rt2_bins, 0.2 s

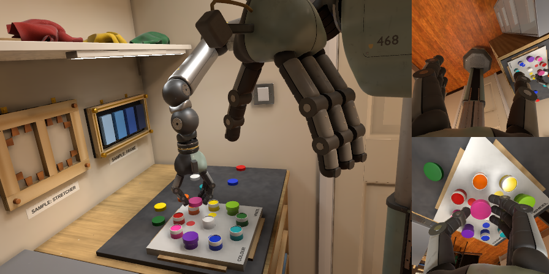R 327 -470 966, 0 1 -100, -95 32 1, 38, tips 0 -28 145, 23 24 146, 0 28 147, -23 24 146. L 485 -24 1264, 0 0 -100, 0 -100 0, 126, tips 0 76 145, 23 -74 147, 0 -74 147, -23 -74 147. Base. Camera 724 175 1357, -56 -79 -27, -80 60 -9

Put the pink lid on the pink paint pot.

0 163 137 131 128 128 133 208 128 128 128 128 128 128 128 128 128 128 128 128 128 128 128 128 128 128 0 128 128 128 128 128 128 128 128 128 128 128 128 128 128 128
